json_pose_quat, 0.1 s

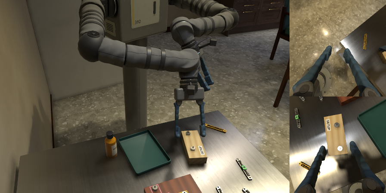R 658 -235 32, 42 -29 -86, -56 -83 0, 76. L 546 -21 101, 49 21 -84, 39 -92 0, 39. Camera 1074 -766 623, -66 51 -55, 62 79 0
{"right": {"position": [0.658, -0.235, 0.032], "rotation": [0.080, 0.922, -0.281, 0.254], "gripper": 0.076}, "left": {"position": [0.546, -0.021, 0.101], "rotation": [0.055, -0.941, -0.192, -0.273], "gripper": 0.039}}

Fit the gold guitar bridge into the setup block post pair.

{"right": {"position": [0.659, -0.236, 0.025], "rotation": [0.079, 0.922, -0.280, 0.254]}, "left": {"position": [0.546, -0.021, 0.102]}}
